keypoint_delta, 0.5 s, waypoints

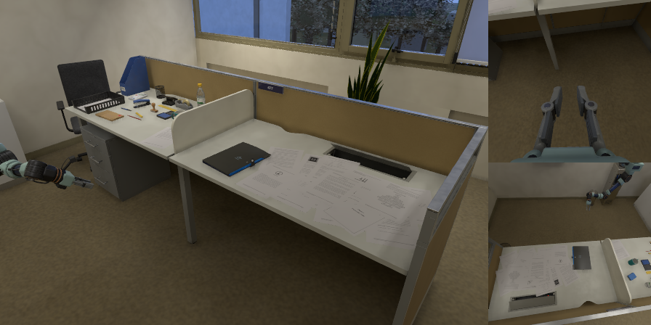R -740 834 1313, 56 65 52, 68 0 -74, 26. Base. Camera 1703, -1 49 87, 100 2 0

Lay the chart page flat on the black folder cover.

R501499500 B559542500
